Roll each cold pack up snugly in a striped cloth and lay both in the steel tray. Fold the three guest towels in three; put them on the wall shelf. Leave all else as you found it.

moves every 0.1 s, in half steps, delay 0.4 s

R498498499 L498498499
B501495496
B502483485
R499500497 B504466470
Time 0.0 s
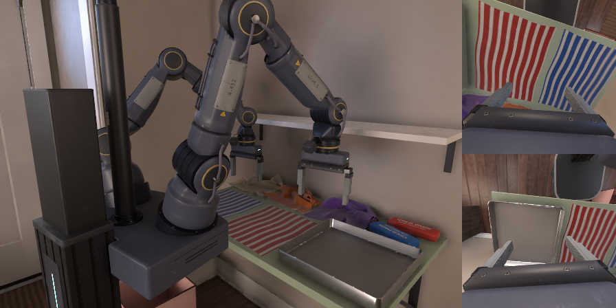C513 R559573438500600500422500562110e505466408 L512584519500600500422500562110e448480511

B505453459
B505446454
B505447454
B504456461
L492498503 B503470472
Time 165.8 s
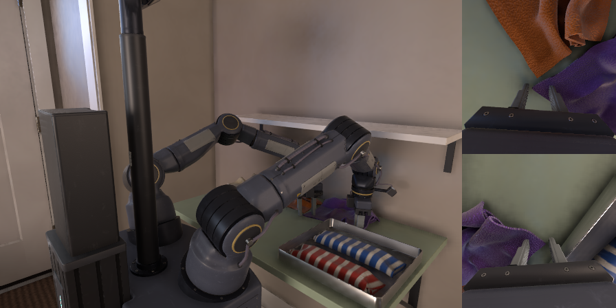C513 R608622486501600505474505404040e565530425 L571621518506600500600494505041e494536513

L498504499
hold
hold
R497504497
hold
L496504499499500502497
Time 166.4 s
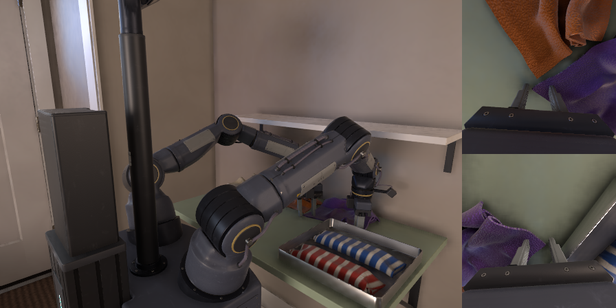C513 R608622486501600505474505404040e565531425 L571622518506600501600494505041e494536514

R497504497498500499497 L496504499499500502496
R497504497498500499490
L494506500501500503503
R497504497497502501509
L494504498
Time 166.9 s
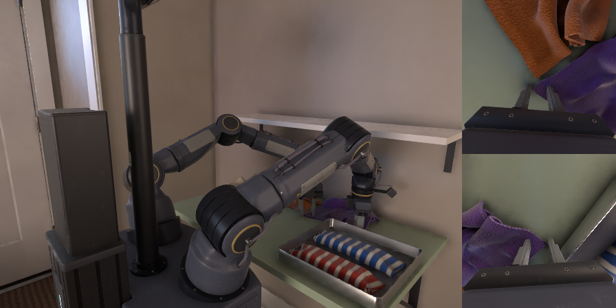C513 R608622487501600506474506404032e566531425 L572622518507600500600493505031e494537514

hold
hold
hold
hold
R496504499500500500493 L496506499499500502493
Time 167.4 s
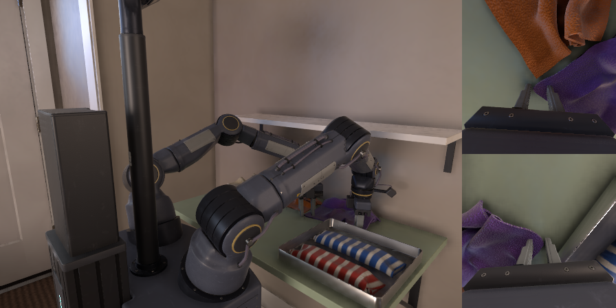C513 R608622487501600505473506404025e565531425 L572622518506600501600494505034e494537513

hold
L496504499
R498504499497500501504
hold
hold
R497506497500500500495 L496506499500500500494
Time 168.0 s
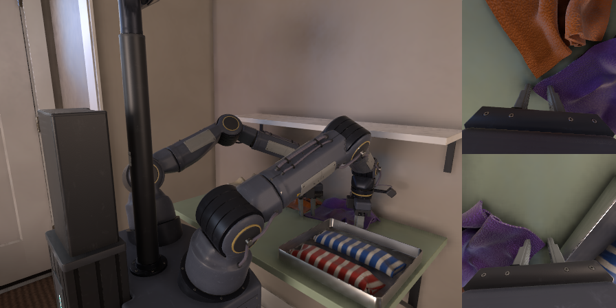C513 R608622486502600506473506404032e565531425 L572622518506600501600494505028e494537513

R497504497
hold
R497504497498500499493 L494504500
R497504497
hold
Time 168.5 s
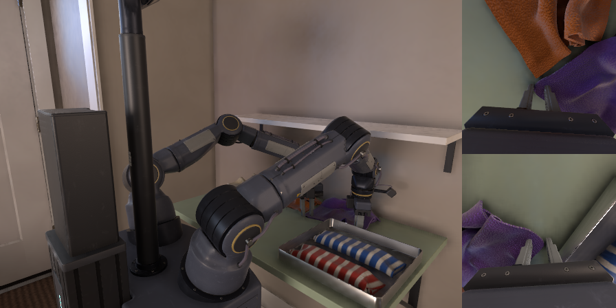C513 R608622487501600506473506404028e565531425 L572622518507600501600493505022e494537513

R497504497499500502494 L496506499499500502494
hold
R497506497
L496504499
hold
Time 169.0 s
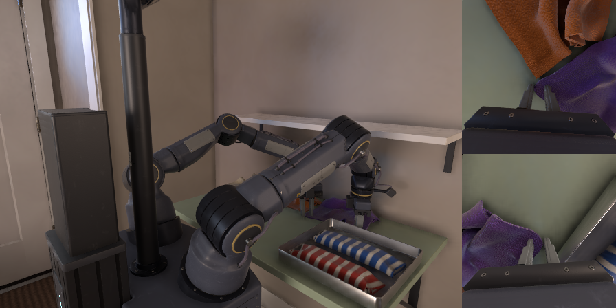C513 R608622487502600506473506404016e565530425 L572622518507600500600493505022e494536514

hold
R497504497497500501494 L494506498501500503494
hold
hold
R497506497
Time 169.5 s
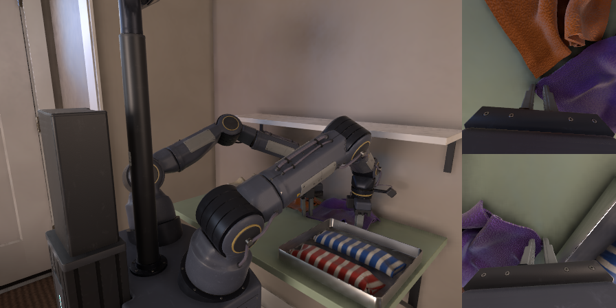C513 R608622487501600506473506404016e565531425 L572622518507600500600493505016e494537514

L494504498
R497504497
R497504497498500499497 L496506499499502502497
L496506499499502502497
hold
hold
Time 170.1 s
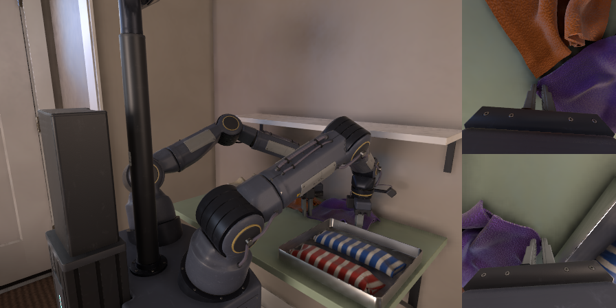C513 R608622487501600506473506404011e565531425 L572622518506600501600494505011e494536513

hold
hold
L494504498
hold
hold
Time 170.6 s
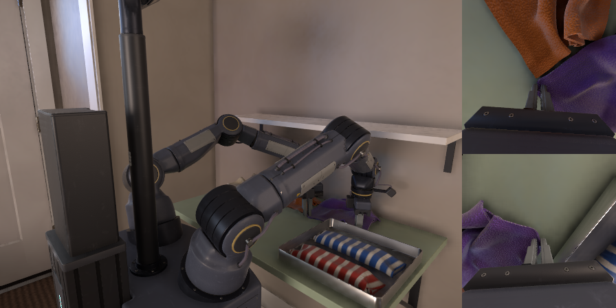C513 R608622487502600505474506404007e565531425 L572622518506600500600494505006e494537513

L496506499500500500495
hold
hold
R497504497
hold
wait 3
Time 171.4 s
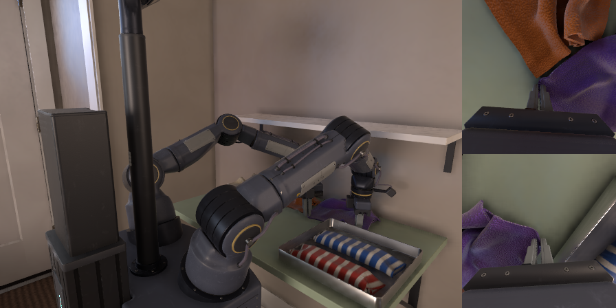C513 R608622487502600505474506404007e565531425 L572622518507600501600493505003e494536513

hold
L494504498
hold
hold
R497506497 L496506499
hold
R497504497
hold
hold
hold
L496504500
hold
hold
L496506499
hold
hold
L496504499
hold
hold
hold
L496506499
hold
hold
R497506497
L496504499
R497504497
hold
L496506499
hold
hold
L496504499
hold
hold
hold
L496506499
hold
hold
R497506497
L496504499
R497504497
hold
hold
hold
L496506499
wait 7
R497502497500500500500 L494504498502500501500
R496498494501500496500 L493500497504500500500
R495490492504500491500 L491494496508500497500
R493480491505500487500 L488486493510500495500
R491466490508498484500 L486474492514500492500
R487458489511496483495 L488466493515500489500
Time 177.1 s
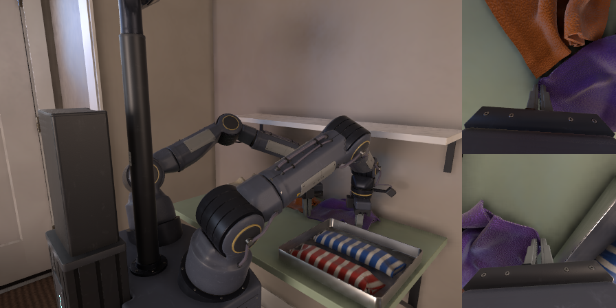C513 R608622487502600506474506404007e565530425 L572622518507600501600493505003e494536513

R485454488511496483500 L488458493514502486500
R484450485511494483500 L487452495514502486500
R484446485513492483500 L489446496514504486500
R482444485513492483500 L489446494514504486500
R482442485511492483500 L489444496514504486500
